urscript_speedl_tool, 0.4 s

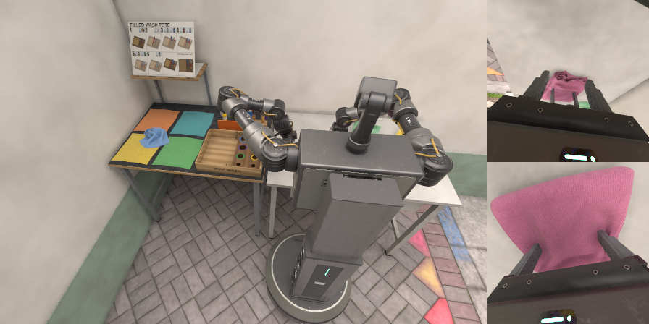R 467 1052 971, 0 100 1, -36 0 -93, 108. L 224 934 949, 37 92 16, 11 -21 97, 69. Base. Camera 1855, -4 74 67, 100 6 0

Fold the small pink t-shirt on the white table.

speedl(in_tool([0.049, 0.048, -0.001, 0.01, 0.00, -0.83]), a=5) # right
rq_move(4) # right
speedl(in_tool([0.000, 0.000, 0.000, 0.00, 0.00, 0.00]), a=5) # left
rq_move(95) # left
set_base([0.000, 0.000, 0.000])
